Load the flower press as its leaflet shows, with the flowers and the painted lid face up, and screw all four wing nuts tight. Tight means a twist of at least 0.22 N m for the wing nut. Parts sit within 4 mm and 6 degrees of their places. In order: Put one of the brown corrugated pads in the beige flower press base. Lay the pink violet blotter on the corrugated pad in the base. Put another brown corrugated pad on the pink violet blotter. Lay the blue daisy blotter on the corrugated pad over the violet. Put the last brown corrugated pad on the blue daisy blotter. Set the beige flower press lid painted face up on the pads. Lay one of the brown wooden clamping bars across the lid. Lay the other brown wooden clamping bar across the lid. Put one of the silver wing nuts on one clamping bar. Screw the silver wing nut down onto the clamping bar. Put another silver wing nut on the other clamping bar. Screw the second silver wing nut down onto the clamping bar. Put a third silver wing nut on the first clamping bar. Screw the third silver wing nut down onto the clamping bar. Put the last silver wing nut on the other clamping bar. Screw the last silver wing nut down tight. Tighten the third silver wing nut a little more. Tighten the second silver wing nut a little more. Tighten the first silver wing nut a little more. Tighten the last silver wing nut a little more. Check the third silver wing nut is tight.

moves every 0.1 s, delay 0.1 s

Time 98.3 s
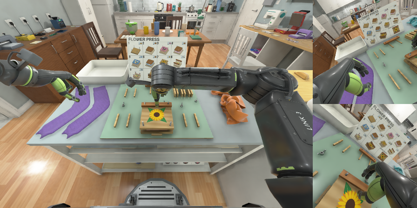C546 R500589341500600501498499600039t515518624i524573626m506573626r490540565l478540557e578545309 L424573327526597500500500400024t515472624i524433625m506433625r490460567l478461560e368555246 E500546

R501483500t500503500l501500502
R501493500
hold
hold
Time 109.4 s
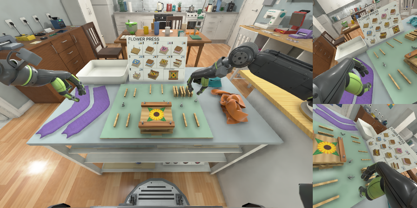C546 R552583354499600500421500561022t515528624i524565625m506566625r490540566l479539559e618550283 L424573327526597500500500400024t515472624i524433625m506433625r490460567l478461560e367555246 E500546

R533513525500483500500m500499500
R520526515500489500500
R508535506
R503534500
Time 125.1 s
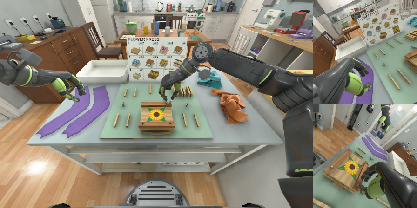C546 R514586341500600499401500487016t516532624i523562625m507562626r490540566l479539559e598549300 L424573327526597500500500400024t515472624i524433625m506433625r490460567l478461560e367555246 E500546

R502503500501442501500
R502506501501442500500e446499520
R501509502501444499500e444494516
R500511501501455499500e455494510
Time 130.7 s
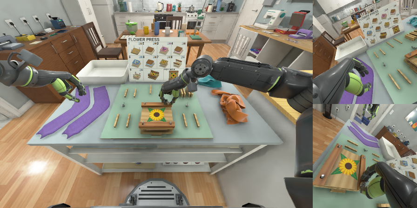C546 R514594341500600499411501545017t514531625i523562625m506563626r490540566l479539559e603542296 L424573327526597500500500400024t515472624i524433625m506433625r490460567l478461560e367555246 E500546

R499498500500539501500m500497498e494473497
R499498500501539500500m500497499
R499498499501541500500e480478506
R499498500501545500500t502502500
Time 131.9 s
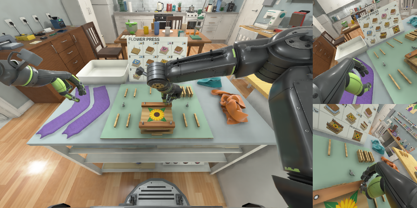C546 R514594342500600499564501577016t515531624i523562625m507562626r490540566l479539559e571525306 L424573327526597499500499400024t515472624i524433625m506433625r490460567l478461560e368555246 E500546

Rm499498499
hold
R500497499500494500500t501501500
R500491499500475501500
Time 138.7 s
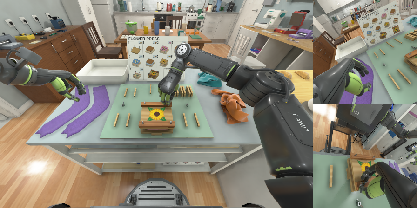C546 R515592341500600500422499437017t514531625i523562625m507564626r490540566l479539559e584551308 L424572327526597500500500400024t515472624i524433625m506433625r490460567l478461560e368555247 E500546

R499498498500555500500e546492477
R499498498500553500500
R500498499501550501500t501501500m500497499e530481479
R500498499501546501500t502501500
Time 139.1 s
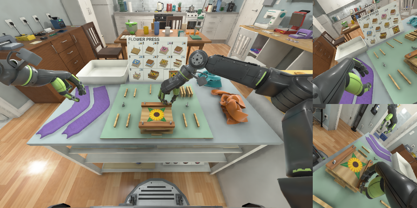C546 R514593341501600499400501500018t514531625i523562625m506564626r490540566l479539559e598549301 L424573327526597500500500400024t515472624i524433625m506433625r490460567l478461560e368555246 E500546

R499498499501541501500
R499498499500539501500t502501499m500496498e504475491
R499498499500538501500e496469494
R499498499501538501500t502501499
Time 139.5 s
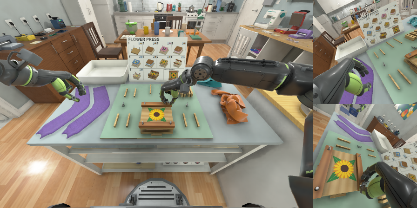C546 R514593341500600499418501557017t514531624i523562625m507563625r490540566l479539559e603539295 L424573327526597499500499400024t515472624i524433625m506433625r490460567l478461560e368555246 E500546

R499498499501538500500m499497499
R499498500500542500500e477481508
R499498501501547500500t502501500
R499498500501550500500e462482514
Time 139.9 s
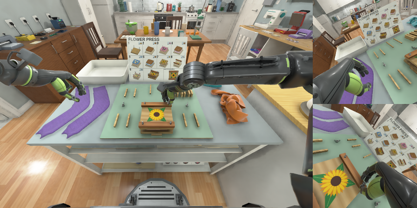C546 R514594342500600498473502596017t515531624i523562625m506562625r490540566l479539559e593528298 L424573327526597500500500400024t515472624i524433625m506433625r490460567l478461560e368555246 E500546

R500497500501553500500
R500498501501555500500t502502501e451488515
R500498501501555500500
R500498500501541499500
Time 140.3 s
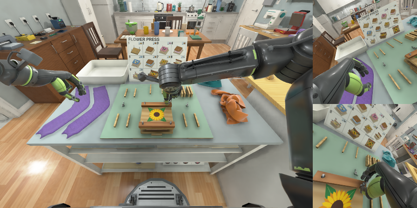C546 R514594342499600499550501587016t515531625i523562625m506562625r490540566l479539559e574523304 L424573327526597500500500400024t515472624i524433625m506433625r490460567l478461560e368555246 E500546

R500498499501519499500t502502500m501498500
hold
hold
R500498499500497501500t502501499
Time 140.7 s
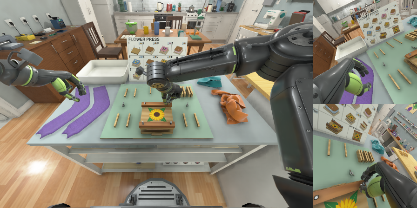C546 R514594342500600500563500577015t515532625i523562625m507562625r490540566l479539559e570524305 L424573327526597500500500400024t515472624i524433625m506433625r490460567l478461560e368555246 E500546

R500494499500479501500m500499499e517495494
R500488498500459501500m499499499e536495487
R502485497500447500500m499501500e549500483
R502487497501444500500t499499500e551508482
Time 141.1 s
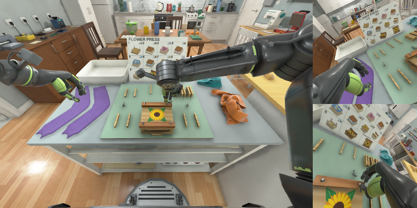C546 R514590342500600498517502599014t517533624i523562625m506561625r490540566l479539559e584523300 L424573327526597499500499400024t515472624i524433625m506433625r490460567l478461560e368555246 E500546

R502490498501447501500e545511482
R501494498500451501500t498499500e536512484
R501495498500454501500e528514488
R501497498500458501500
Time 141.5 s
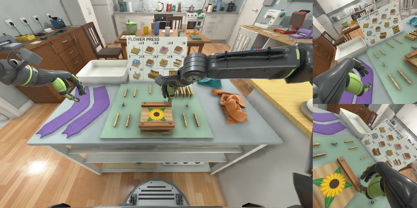C546 R514587341500600499445501584015t515532624i523562625m506562625r490540566l479539559e599527294 L424573327526597500500500400024t515472624i524433625m506433625r490460567l478461560e368555246 E500546

R502498499500461501500
R502499499500460501500e510538506
R503499499501458501500e503550512
R504500499500457501500e494545514
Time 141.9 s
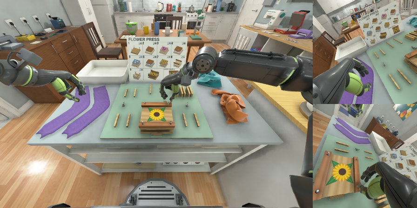C546 R514586341500600499407500538016t515532624i523562625m506562625r490540566l479539559e603542296 L424573327526597500500500400024t515472624i524433625m506433625r490460567l478461560e368555246 E500546

R503500499500453500500
R502500499500449500500
R502501499501445500500
R502502500501443501500
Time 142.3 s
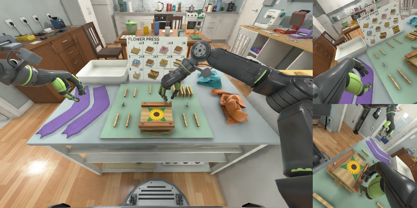C546 R515586341499600499403499475016t515532624i523562625m506562625r490540566l479539559e596551302 L424573327526597500500500400024t515472624i524433625m506433625r490460567l478461560e368555246 E500546

R501504501501442500500e446501522
R501508502501442500500e442496519 Le500499500
R500510501501450499500e449495513
R501513500501463499500e465496507
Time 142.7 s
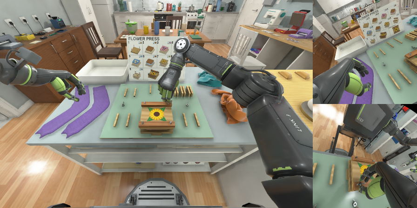C546 R515589342497600499461498408016t515532624i523562625m506562625r490540566l479539559e571552311 L424573327526597500500500400024t515472624i524433625m506433625r490460567l478461560e368555246 E500546

R502512500501492499500e493501501
R502506499501526499500e524504496
R502503498500547499500e544506490
R502498497499554499500
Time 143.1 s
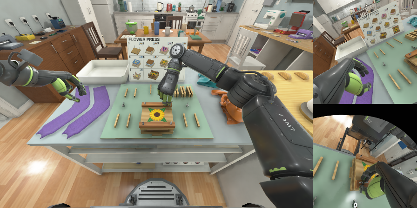C546 R515594341498600500441499419016t515532624i523562625m506563625r490540566l479539559e578554310 L424573327526597499500500400024t515472624i524433625m506433625r490460567l478461560e368555246 E500546

R501498497499555499500
R500498498500555500500m501499500e549495477
R499498499501553501500m501498500
R499498499501550501500m500498499
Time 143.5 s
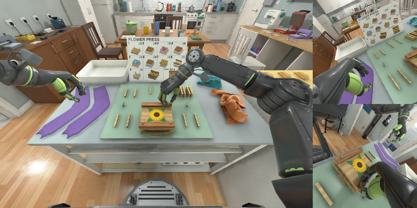C546 R515594341500600499403500477018t514531624i523562625m507564626r490540566l479539559e593555304 L424574327526597500500500400024t515472624i524433625m506433625r490460567l478461560e368555246 E500546

R499499499500548501500m500497499e523483483
R499499499500545501500t502501501
R500498499500542500500m500497499
R500498500500540500500m499497499
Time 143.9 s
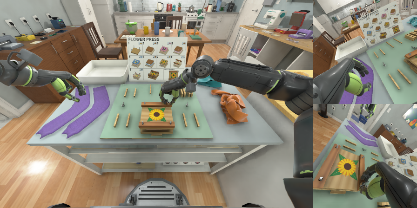C546 R514594341500600499410500543018t514530625i523562625m507563626r490540566l479539559e603547297 L424573327526597500500500400024t515472624i524433625m506433625r490460567l478461560e368555246 E500546

R499499500501540500500t503502500
R499499500501541500500t502502499
R500499500501545500500t502502499
R499498500500549500500m500497499
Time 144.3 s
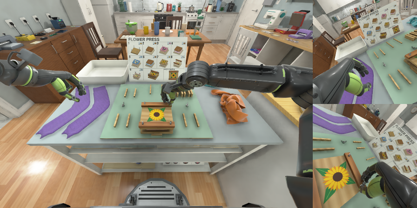C546 R514594341500600499459501591016t515531625i523562625m506563625r490540566l479539559e599539298 L424573327526597500500500400024t515472624i524433625m506433625r490460567l478461560e367555246 E500546

R499498501500552500500e461487519
R500498501500554499500
R500498501501555499500e450490518
R500498500501551499500
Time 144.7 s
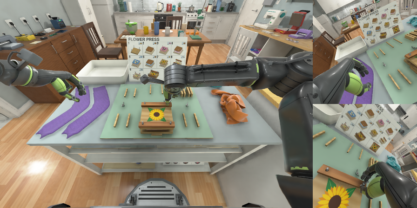C546 R514594342499600499536502593016t515531624i523562625m506562625r490540566l479539559e581535306 L424573327526597500500500400024t515472624i524433625m506433625r490460567l478461560e368555246 E500546

R500493499500519499500
R500488498500477499500t503502499
R502485498500452500500
R503486497500444500500m500501500
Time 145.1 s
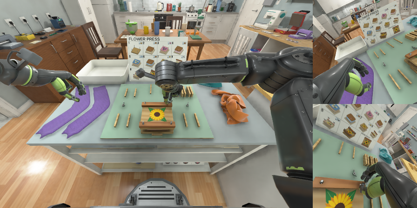C546 R514591342500600499531501595014t517532624i523562625m506560625r490540566l479539559e581534306 L424573327526597499500499400024t515472624i524433625m506433625r490460567l478461560e368555246 E500546

R502489497500445500500t499499501m500502501
R501493497501448501500t498498501
R500495497501451501500
R501496498500454501500m500501500
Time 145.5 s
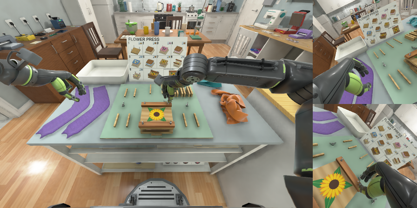C546 R514587341500600499447501585016t516531624i523562625m506562626r490540566l479539559e601540297 L424573327526597500500500400024t515472624i524433625m506433625r490460567l478461560e368555246 E500546

R502498499500455501500
R502499499500456501500
R502499499500457501500
R502499499500456501500
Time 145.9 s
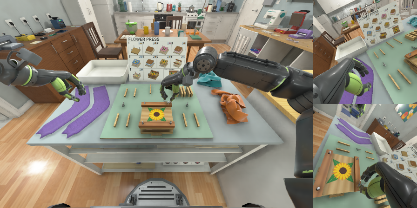C546 R514586341500600499406500535016t515531625i523562625m506563625r490540566l479539559e603548297 L424573327526597500500500400024t515472624i524433625m506433625r490460567l478461560e367555246 E500546

R502499499500452501500
R502500499500448501500
R502501500501445500500
R502503500501443500500e453502522
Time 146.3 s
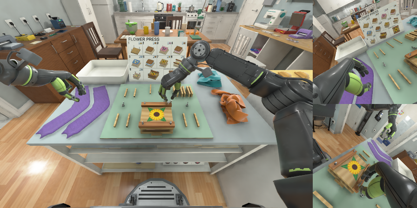C546 R515586341499600500408499462016t515531625i523562625m506563625r490540566l479539559e591554305 L424573327526597500500500400024t515472624i524433625m506433625r490460567l478461560e367555246 E500546

R501505500501441500500
R501508501501442500500e444494517
R501512501500452500500e454490510
R501513501500467499500e469488504
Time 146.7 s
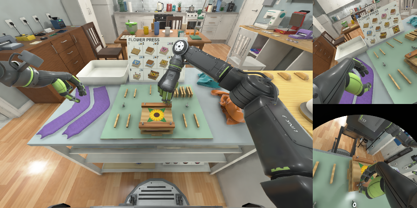C546 R515591341497600499464498407016t515531625i523562625m506563625r490540566l479539559e570553312 L424573327526597500500500400024t515472624i524433625m506433625r490460567l478461560e368555246 E500546

R502510500501499499500e500494499
R501504499501533499500e532500493
R503501498500550499500e550505487
R502498497500554499500 Le500501500
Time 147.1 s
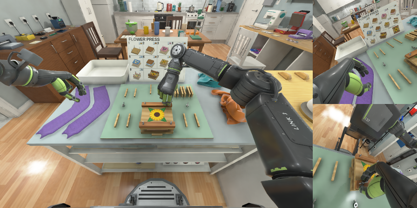C546 R515594342499600500446499416017t515531625i523562625m506564626r490540566l479539559e574551311 L424573327526597500500500400024t515472624i524433625m506433625r490460567l478461560e368555246 E500546

R501499497500555500500m500498499
R500499498500556500500m500497499
R499498499500553501500m500497499e538487478
R499498499500550501500m500496499
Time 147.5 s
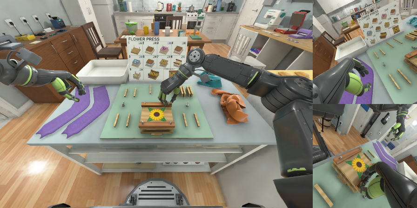C546 R514593341500600499402500480018t514530625i523562625m507564626r490540566l479539559e594552303 L424573327526597500500500400024t515472624i524433625m506433625r490460567l478461560e368555246 E500546

R500498499500547501500t501502500
R499498499500543501500m499496499
R499498499501540501500t502502499
R499498500501539500500m499496499e499475495
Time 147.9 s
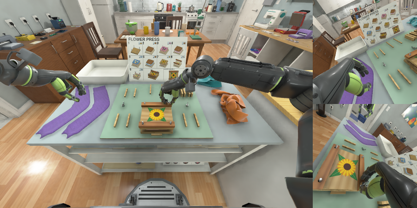C546 R514594341500600499414500551017t514531625i523562625m506563626r490540566l479539559e603542296 L424573327526597500500500400024t515472624i524433625m506433625r490460567l478461560e368555246 E500546

R499498500500539500500e491472499
R499498499500539500500
R500498499501543500500
R500499500501547500500t502502500e470483513
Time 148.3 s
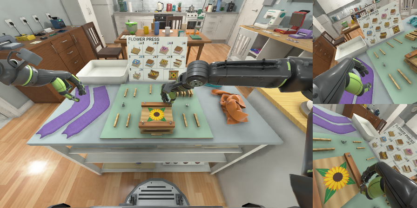C546 R514594341500600498451501587016t515531624i523562625m506562626r490540566l479539559e600534296 L424573327526597499500499400024t515472624i524433625m506433625r490460567l478461560e368555246 E500546

R499499501500550500500m500498498
R500498501500552500500e454486517
R500498501500554499500
R501498501500554499500e449494514
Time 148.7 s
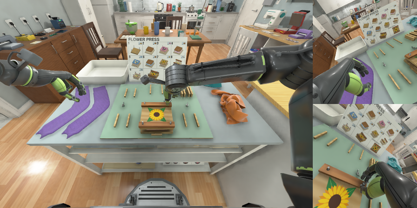C546 R514594342499600499533502594016t515531624i523562625m506561624r490540566l479539559e580527304 L424573327526597500500500400024t515472624i524433625m506433625r490460567l478461560e368555246 E500546

R501499499500538499500m501499500
R500499499500517499500t502502500
hold
R501499499m500499500
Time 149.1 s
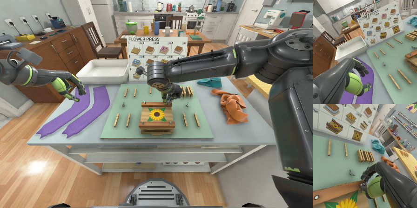C546 R514594343499600499564501577016t515531624i523562625m507561625r490540566l479539559e571526306 L424573327526597500500500400024t515472624i524433625m506433625r490460567l478461560e368555246 E500546

R501499499500499500500
R500495499501485500500
R500489498501464500500m499500501
R501485497500450500500e546497484
